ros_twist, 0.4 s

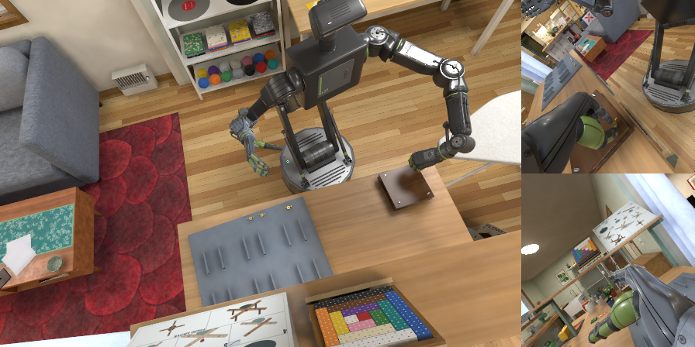R 317 -398 1210, 79 61 -8, 60 -73 32, 96, tips 15 -12 123, 21 106 124, 4 106 125, -13 107 122, -28 104 102. L 518 167 921, 1 1 -100, 42 91 1, 2, tips 18 -35 124, 16 -60 125, 7 -44 68, -10 -41 60, -21 -40 54. Base. Camera 813 -540 2226, -42 7 -91, 44 89 -14

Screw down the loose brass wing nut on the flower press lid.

right_twist: {linear: {x: -0.002, y: 0.001, z: 0.001}, angular: {x: 0.00, y: 0.00, z: 0.00}}
right_gripper: {position: 0.096}
right_thumb: {thumb_x: 0.000, thumb_y: 0.000, thumb_z: 0.000}
right_index: {index_x: 0.000, index_y: 0.000, index_z: 0.000}
right_middle: {middle_x: 0.000, middle_y: 0.000, middle_z: 0.000}
right_ring: {ring_x: 0.000, ring_y: 0.000, ring_z: 0.000}
right_little: {little_x: 0.000, little_y: 0.000, little_z: 0.000}
left_twist: {linear: {x: -0.004, y: 0.001, z: 0.019}, angular: {x: -0.02, y: 0.00, z: 1.81}}
left_gripper: {position: 0.008}
left_thumb: {thumb_x: -0.004, thumb_y: 0.005, thumb_z: 0.000}
left_index: {index_x: -0.001, index_y: -0.003, index_z: 0.000}
left_middle: {middle_x: 0.000, middle_y: 0.001, middle_z: 0.011}
left_ring: {ring_x: 0.000, ring_y: 0.000, ring_z: 0.009}
left_little: {little_x: 0.002, little_y: 0.005, little_z: 0.008}
cmd_vel: {linear: {x: 0.000, y: 0.000}, angular: {z: 0.000}}
